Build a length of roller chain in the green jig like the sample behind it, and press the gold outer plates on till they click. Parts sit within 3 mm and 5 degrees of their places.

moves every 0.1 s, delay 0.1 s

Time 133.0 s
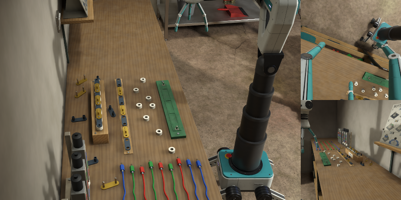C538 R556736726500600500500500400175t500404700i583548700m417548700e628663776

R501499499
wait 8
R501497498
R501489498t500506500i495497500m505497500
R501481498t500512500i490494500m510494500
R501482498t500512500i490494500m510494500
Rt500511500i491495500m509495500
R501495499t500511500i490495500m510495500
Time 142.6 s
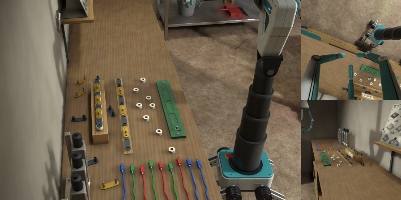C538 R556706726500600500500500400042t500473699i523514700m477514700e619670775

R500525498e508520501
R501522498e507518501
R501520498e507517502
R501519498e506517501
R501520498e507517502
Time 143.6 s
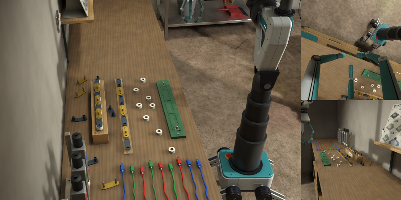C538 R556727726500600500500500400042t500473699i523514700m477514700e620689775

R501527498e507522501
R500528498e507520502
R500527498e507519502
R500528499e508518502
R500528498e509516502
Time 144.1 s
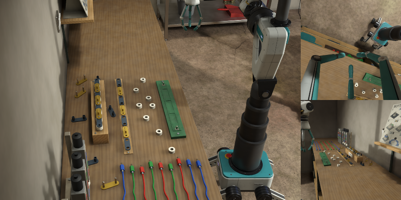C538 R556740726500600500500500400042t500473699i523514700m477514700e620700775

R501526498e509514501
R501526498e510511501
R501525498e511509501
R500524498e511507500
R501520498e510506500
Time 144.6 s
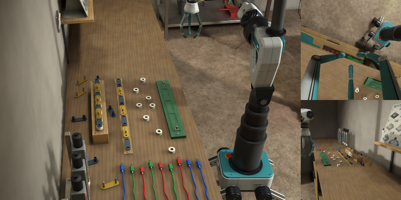C538 R556751726500600500500500400042t500473699i523514700m477514700e622708776

R501513498e509502499
R501507498
hold
R500499498
hold
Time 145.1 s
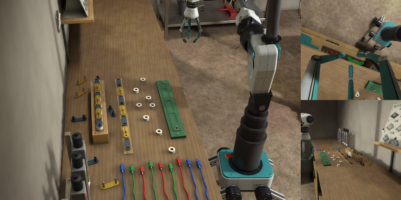C538 R556757726500600500500500400042t500473699i523514700m477514700e624711776

hold
hold
B500500502
B499499508
B498497515
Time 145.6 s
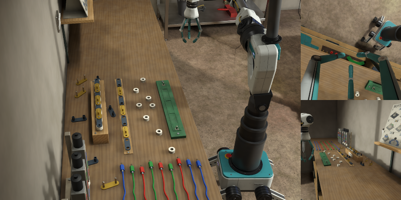C538 R556757726500600500500500400042t500473699i523514700m477514700e624710776

B498495523
B498494530
B497493537
B496492544
B495490550
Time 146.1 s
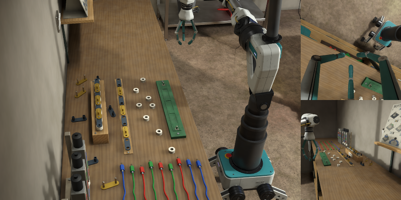C538 R547758719500600500511500401042t500473699i523514700m477514700e612710776

B495489556
B494488562
B494487567
B494486571
B494486575
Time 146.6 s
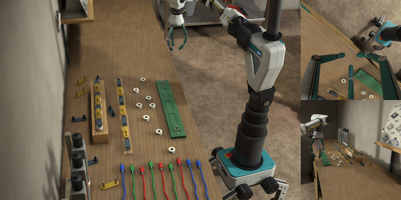C538 R532757703500600500532500405042t500473699i523514700m477514700e584710773

B494485579
B493484582
B493484584
B493484586
B493483587
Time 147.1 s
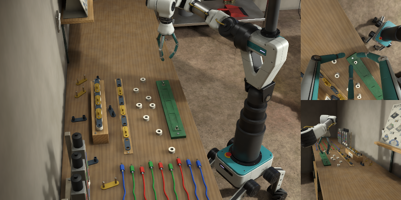C538 R519758676500600500559500419042t500473699i523514700m477514700e548710759

B493483587
B493483586
R502498498 B493483585
B493484584
B493485582
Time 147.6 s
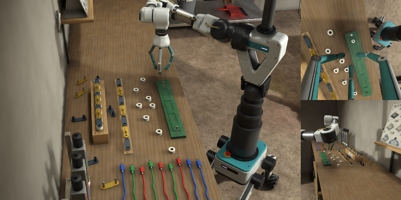C538 R513757645500600500581500442042t500473699i523514700m477514700e515711733

B493485578
B493485575
B494486571
B495487566
B495488561
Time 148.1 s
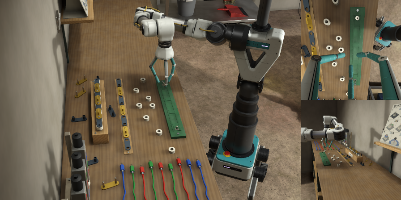C538 R516757620500600500593500464042t500473699i523514700m477514700e494711701

B495490556
B495491549
B496492543
B497493536
B498494529
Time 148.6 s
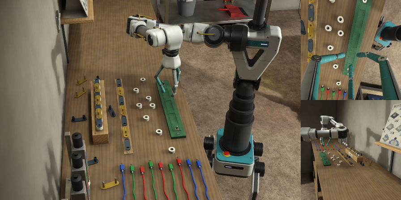C538 R523757600500600500599500484042t500473699i523514700m477514700e485711676

B498496522
B498497515
B499499507
hold
hold
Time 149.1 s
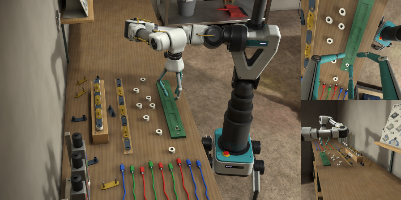C538 R526757595500600500599500490042t500473699i523514700m477514700e483711667

R488498505500491500500
R472498512500481500500
R451497522500469500500
R437497529499460500500
R427498532499454500500
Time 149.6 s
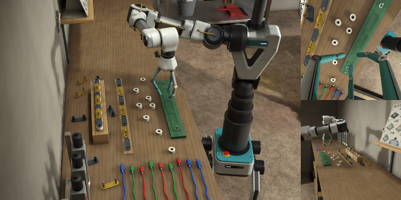C538 R516757599500600501599500513042t500473699i523514700m477514700e486698679

R423498534499451500500e520491549
R423499534500450501500
R423499534500449501500
R423499534500449501500
R423499535500449501500
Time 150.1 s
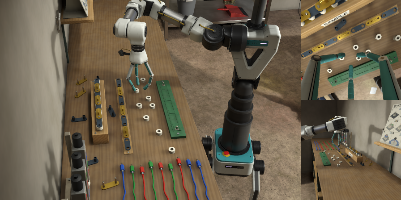C538 R483757612501600500568500573042t500473699i523514700m477514700e494692700

R424499535500450501500e501510508
R424499534500450501500e498510502
R424498533500449501500e494512495
R423499534500449502500e492511490
R424500534500449502500e489512484
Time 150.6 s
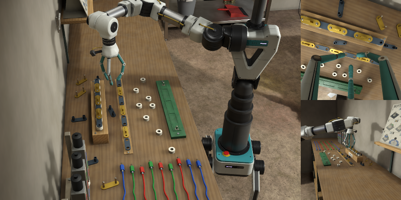C538 R454757624501600499510500599042t500473699i523514700m477514700e495695703

R424502534500450502500e486512477
R425508533501451501500e485514470
R427517532501452501500e483518464
R435531528500456502500
R446543524500463502500
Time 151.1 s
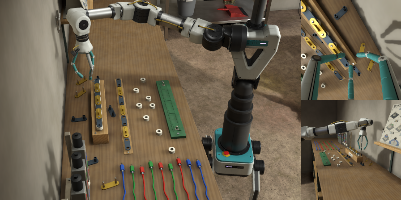C538 R419761639501600500438501578042t500473699i523514700m477514700e490700695

R465547516500475502500
R482543509
R495529503
hold
hold
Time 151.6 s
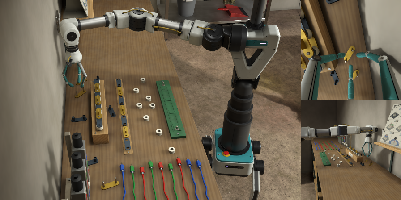C538 R406778644500600500419500558042t500473699i523514700m477514700e487706687

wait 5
R502498500
hold
hold
hold
R503501504t500502500i499499500m501499500
R504505507t500504499i494496498m506496498
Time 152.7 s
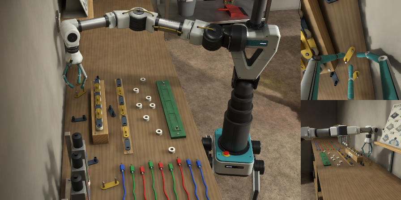C538 R406778644500600500419500558042t500473699i523514700m477514700e487706687

R504515507t500502500i499499500m501499500
R503524504
R502528502
R502526500
R502517501
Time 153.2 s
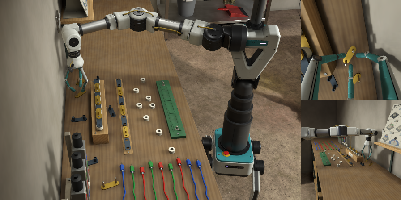C538 R407787645500600500419500558038t500475699i522512700m478512700e487708689

R502508501500500500500
hold
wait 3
R502499501
R502501501
R502502501
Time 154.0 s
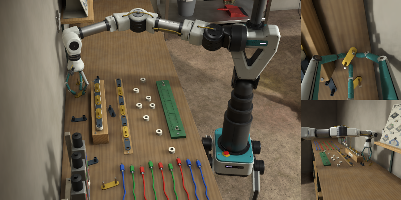C538 R407790646500600500419500558038t500475699i522513700m478512700e487709689

R502502500
R502501500
R502501500
R502501501
R502502501
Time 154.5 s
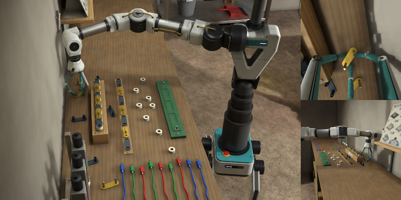C538 R407791646500600500419500558038t500475699i522513700m478512700e487709689

R502498500
hold
hold
hold
hold
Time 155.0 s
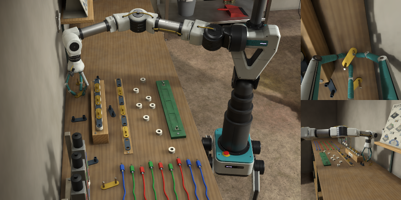C538 R407791645500600500419500558038t500475699i522513700m478513700e487709689

hold
Rt500504500i496498500m504498500
Rt500505500i495497500m505497500
R502499501t500505500
Rt500501500i495497500m505497500
Ri495497500m505497500
Rt500499500i495497500m505497500
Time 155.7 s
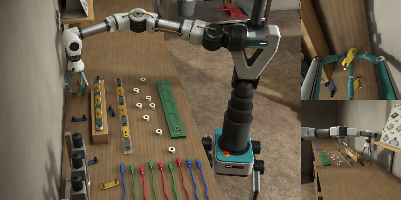C538 R407791645500600500419500558028t500478700i517510700m483510700e487709689

Ri495497500m505497500
Ri495496500m506496500
Ri494496499m506496499
Ri494496499m506496499
Ri494496499m506496499
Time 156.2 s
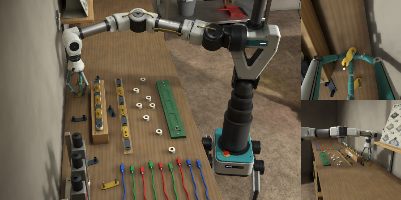C538 R407791646500600500419500558021t500477700i512507700m489508700e487709689

hold
Ri495496500m505496500
Ri500498500m505495500
hold
Rt500506499i494495497m506495497
Rt500510497i488492495m510492494
